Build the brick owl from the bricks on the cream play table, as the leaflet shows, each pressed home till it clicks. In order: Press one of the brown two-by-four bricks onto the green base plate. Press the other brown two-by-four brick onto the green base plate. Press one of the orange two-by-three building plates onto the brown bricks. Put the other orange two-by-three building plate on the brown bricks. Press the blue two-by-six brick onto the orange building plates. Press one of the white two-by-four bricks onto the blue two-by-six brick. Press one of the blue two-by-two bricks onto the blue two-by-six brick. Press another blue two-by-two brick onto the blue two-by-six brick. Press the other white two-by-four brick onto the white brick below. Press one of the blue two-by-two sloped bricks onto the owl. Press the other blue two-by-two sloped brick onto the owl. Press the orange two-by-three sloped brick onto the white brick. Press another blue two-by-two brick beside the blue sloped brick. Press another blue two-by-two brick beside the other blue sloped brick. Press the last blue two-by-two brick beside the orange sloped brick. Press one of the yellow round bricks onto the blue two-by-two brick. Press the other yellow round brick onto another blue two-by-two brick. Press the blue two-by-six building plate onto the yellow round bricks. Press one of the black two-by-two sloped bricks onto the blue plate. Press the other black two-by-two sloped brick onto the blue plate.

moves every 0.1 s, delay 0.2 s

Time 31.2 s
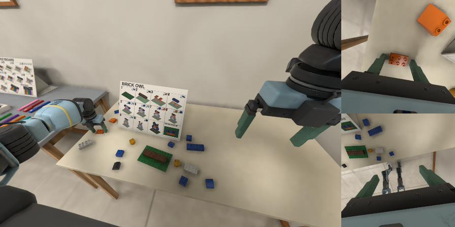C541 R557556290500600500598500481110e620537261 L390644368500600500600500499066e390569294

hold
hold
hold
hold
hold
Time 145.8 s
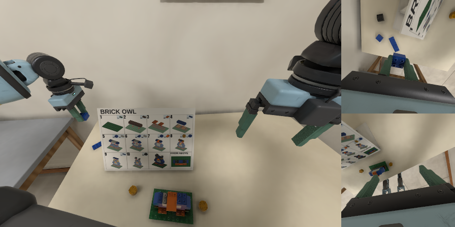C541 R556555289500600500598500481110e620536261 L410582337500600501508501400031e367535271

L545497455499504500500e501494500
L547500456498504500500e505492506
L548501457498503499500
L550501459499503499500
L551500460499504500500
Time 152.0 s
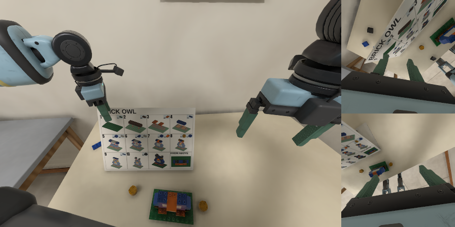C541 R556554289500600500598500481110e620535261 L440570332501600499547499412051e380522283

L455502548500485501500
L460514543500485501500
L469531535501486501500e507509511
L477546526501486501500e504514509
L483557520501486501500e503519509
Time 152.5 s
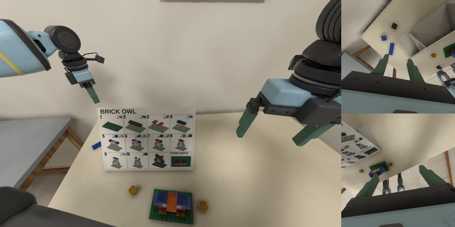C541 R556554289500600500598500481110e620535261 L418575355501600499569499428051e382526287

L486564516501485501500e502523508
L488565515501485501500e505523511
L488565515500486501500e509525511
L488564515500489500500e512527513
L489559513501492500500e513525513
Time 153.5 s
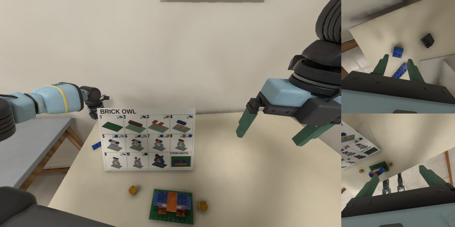C541 R556554289500600500598500481110e620535261 L405631369500600500590500456051e391549297

hold
hold
hold
L500507500
L500514500
L500519499
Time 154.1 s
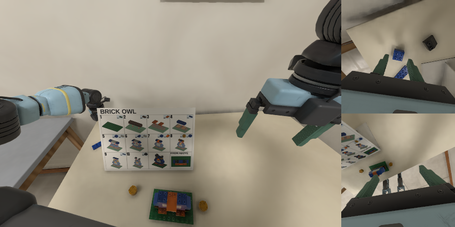C541 R556554289500600500598500481110e620535261 L405632369500600500590500456051e391550298

L500519500
L500514500
L500509500500500500471
L500504500
hold
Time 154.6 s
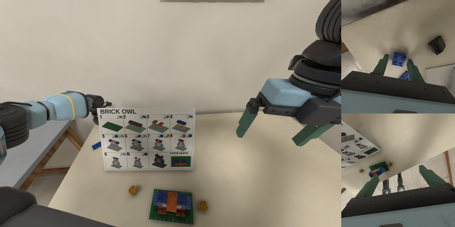C541 R556554289500600500598500481110e620535261 L405641369500600500590500456051e393555299

hold
hold
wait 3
L500498500
L500490500
L501479499
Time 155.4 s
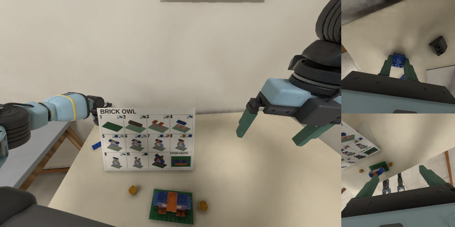C541 R556554289500600500598500481110e620535261 L405641369500600500590500456030e393555299

L505461497500501500500e490475495
L511447494500503500500
L517438491500506500500
L520438489499509500500
L521437489499511500500e494471493
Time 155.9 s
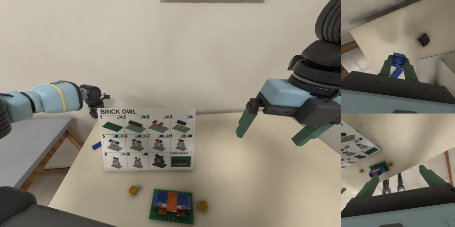C541 R556555289500600500598500481110e620536261 L409620367500600501588500452030e387543295

L522438488499513500500e498470493
L522438488499514500500
L522438488499515500500
L524440487499515500500
L527445484500514500500e507476498
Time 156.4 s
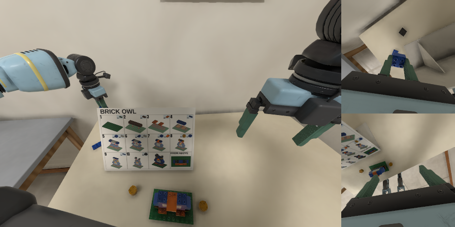C541 R556554289500600500598500481110e620535261 L421586360500600500574500433030e385529291

L536460477500513500500e506479497
L544476470500513500500e506485499
L550490465500514500500e507490502
L553498463499514500500e509493504
L553502461499514500500e512493506
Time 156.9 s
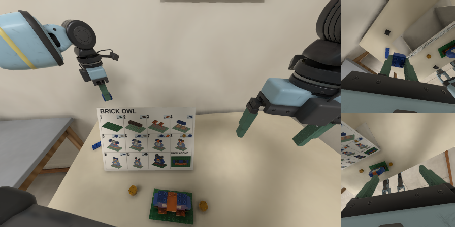C541 R556554289500600500598500481110e620535261 L441567347500600501555501416030e388519290

L550506459499514500500e513495507
L547515458500514499500e513496507
L543526458500514499500e515501510
L541531457499514499500e518502512
L539532457499514500500
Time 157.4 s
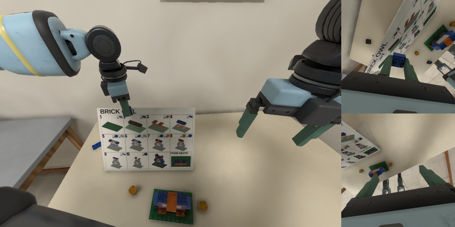C541 R556554289500600500598500481110e620535261 L467573324499600501531501405030e395517294

L538533456499514500500
L537533455500514499500
L536533453500514499500e535504516
L534533452500514499500e541503515
L532532452499512500500
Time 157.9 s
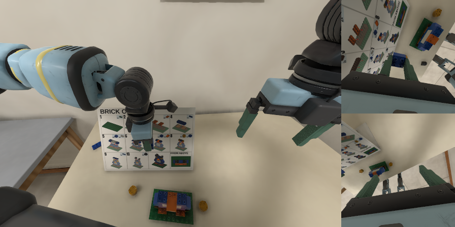C541 R556554289500600500598500481110e620535261 L488592298499600501502501400030e411519302

L530532452499509500500
L525530459500506499500
L519527468500503499500
L512521479
L507514488
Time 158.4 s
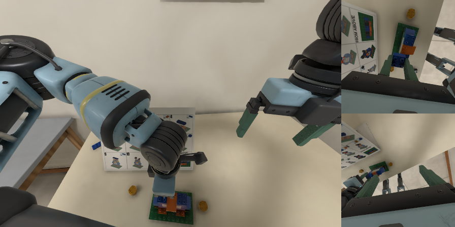C541 R556554289500600500598500481110e619535261 L501608276500600500489500401030e435524308

hold
L500502499
hold
hold
L500503500
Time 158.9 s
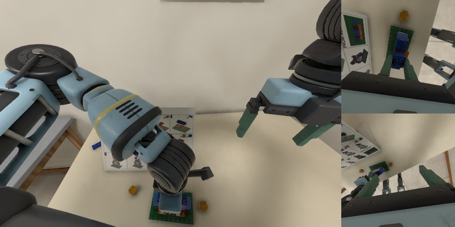C541 R556554289500600500598500481110e620535261 L502610274500600500490500401030e439526309

L500507500
L500507500
L501504501
L501505500
L500507500
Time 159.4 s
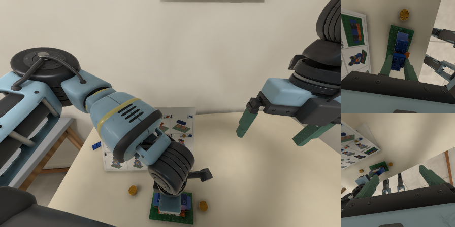C541 R556554289500600500598500481110e620535261 L502613274500600500490500401030e440528309

L500507500
L499506500
hold
hold
L499503500
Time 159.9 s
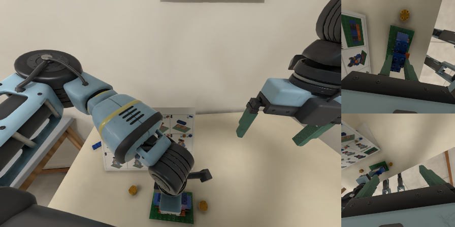C541 R556554289500600500598500481110e620535261 L502614274501600500490500401030e440529309

L500501500
hold
hold
L500500500500500500520
Le501496499
hold
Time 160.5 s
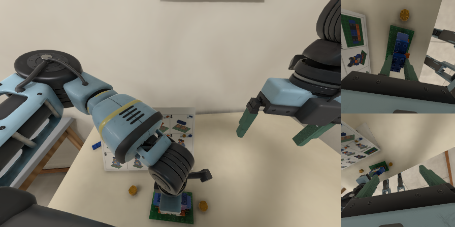C541 R556554289500600500598500481110e620535261 L502614274501600500490500401035e440529309

hold
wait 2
L499499500
L500490499
L501480499
L504472499500499500500
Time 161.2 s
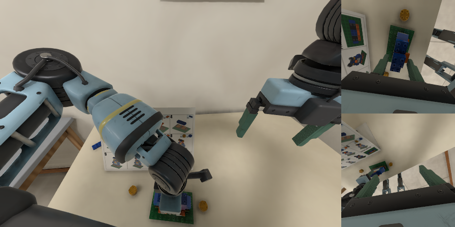C541 R556554289500600500598500481110e620535261 L502613274500600500490500401050e440527309

L511470499500498501512
L527481497500496501500
L543495495500493500500e542497495
L552510495500491500500e550506495
L551521495500490500500e550515494
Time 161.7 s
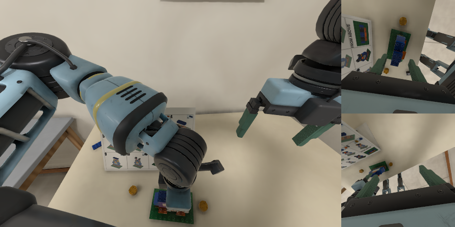C541 R556554289500600500598500481110e620535261 L511602273500600500494500400062e448521306

L538538496500490500500e543524495
Re500501500 L524552498500490500500e532531497
L514553500500491499500e522532498
L508547500500493499500e514528499
L504533500
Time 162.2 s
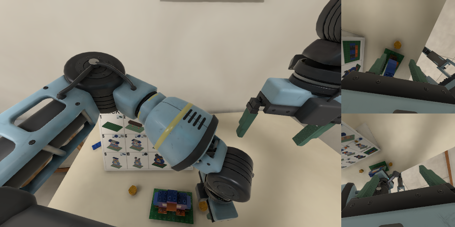C541 R556554289500600500598500481110e619536261 L531622271499600500514500401062e469534304

L503520500
L502510500
hold
hold
hold
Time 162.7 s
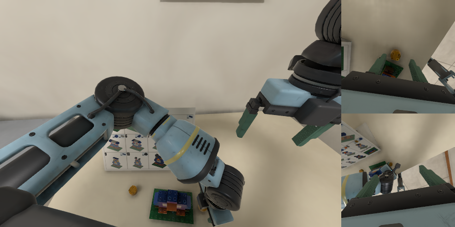C541 R556554289500600500598500481110e620536261 L533632270500600500517500401062e472541303

L498506500
L497513501500502500500
L498518501500503500500
L499518501
L499514500
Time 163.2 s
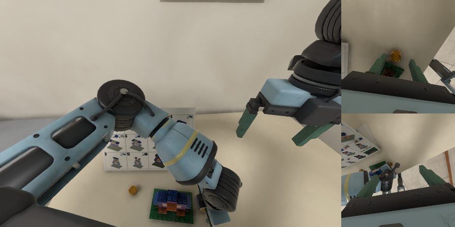C541 R556554289500600500598500481110e620536261 L532637271500600500514500401062e473544303

L499508500500500500460
L500504500500500500460
L500501500500500500461
L500500500
hold
